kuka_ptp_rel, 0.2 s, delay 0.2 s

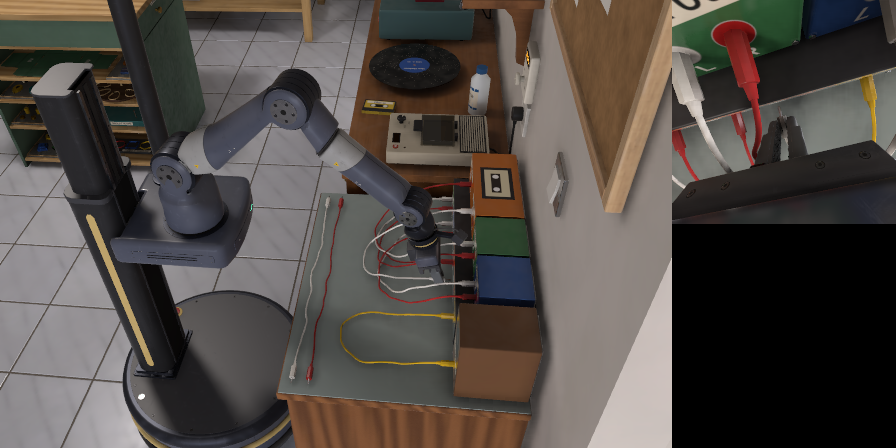R joints 11 59 68 6 36 -16, 667 -99 45, 30 1 -95, 1 -100 0, 12. Torso joints 476. Base. Camera 614 -1123 1154, -13 72 -68, 99 13 -5

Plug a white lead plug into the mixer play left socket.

PTP_REL {A1 -0.20, A2 0.89, A3 -1.87, A4 -0.12, A5 0.64, A6 0.32}
GRIP(0.3)
